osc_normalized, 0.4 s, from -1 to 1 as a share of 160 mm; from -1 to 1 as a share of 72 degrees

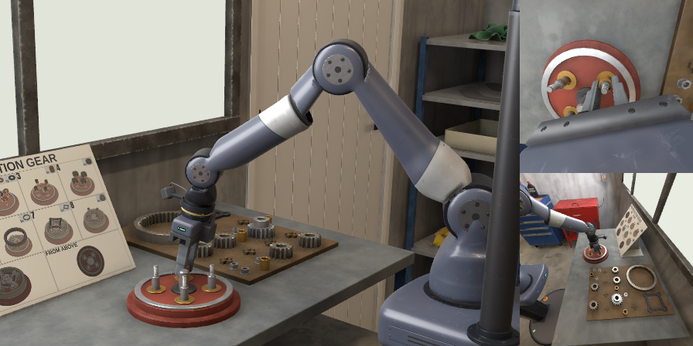R 572 251 56, 19 6 -98, 28 -96 0, 23. Base. Camera -532 1415 673, 60 -76 -25, -78 -62 2

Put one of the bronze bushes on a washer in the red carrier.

[0.000, -0.002, -0.002, 0.000, 0.000, 0.000, 0.31, 0.000, 0.000, 0.000]
